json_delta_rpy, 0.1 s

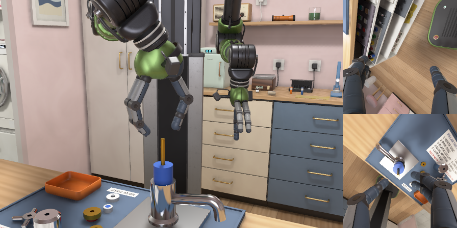R 664 -1 216, 0 0 -100, 44 -90 0, 47, tips 0 -33 146, 12 31 147, -12 32 147. L 254 221 84, 44 0 -90, -90 0 -44, 126, tips 0 75 145, 12 -74 147, -12 -74 147. Base. Camera 1268 41 375, -97 -3 -22, -3 100 0

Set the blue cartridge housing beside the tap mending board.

{"right": {"position": {"x": 0.2, "y": 0.2, "z": 0.4}, "rotation": {"roll": 0.0, "pitch": 0.0, "yaw": 0.2}}}
